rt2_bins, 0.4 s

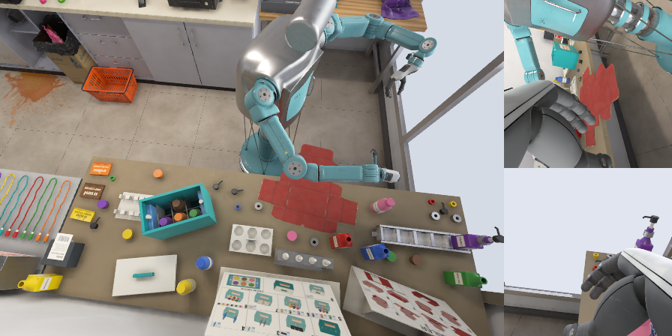R 643 -73 221, -9 56 -83, 97 23 5, 47, tips 15 16 124, 22 78 125, 4 78 125. L 498 321 262, 38 -36 -85, 60 80 -6, 43, tips 15 -18 125, 21 -76 126, 4 -75 125. Base. Camera 394 -733 1205, -23 30 -93, 81 59 -1

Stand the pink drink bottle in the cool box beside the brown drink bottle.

0 176 94 117 130 129 75 127 128 128 128 128 128 128 128 128 128 128 128 128 128 128 128 143 128 128 128 128 128 128 128 128 128 128 128 128
